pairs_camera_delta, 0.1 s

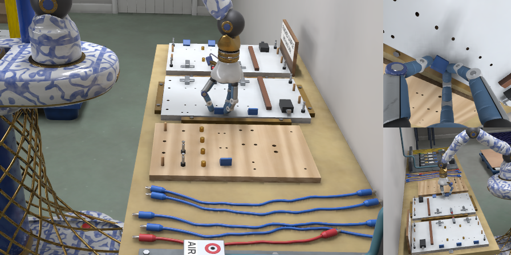R 96 -58 1499, -4 88 47, 100 1 6, 20, tips 0 -37 146, 5 5 146, -9 5 147. Base. Camera 681, 2 -88 -47

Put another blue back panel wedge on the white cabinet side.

position x=+0 y=-7 z=-4 rotation rx=+0.0 ry=+0.0 rz=-0.1 grip=+15 thumb thumb_x=+0 thumb_y=-9 thumb_z=+0 index index_x=+12 index_y=+6 index_z=-1 middle middle_x=-10 middle_y=+6 middle_z=-1 | base forward=+0 left=+0 turn_left=+0.0
